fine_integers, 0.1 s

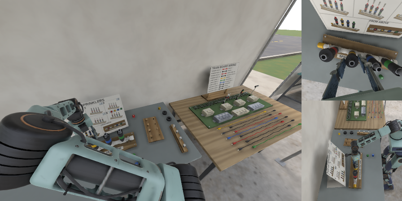R 465 350 158, 0 1 -100, 48 -88 -1, 47. Base. Camera 1 106 754, 74 -27 -62, -34 -94 0
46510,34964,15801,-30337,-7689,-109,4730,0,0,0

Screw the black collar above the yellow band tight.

46491,34996,15719,-30421,-7394,-100,3582,-11,-5,1
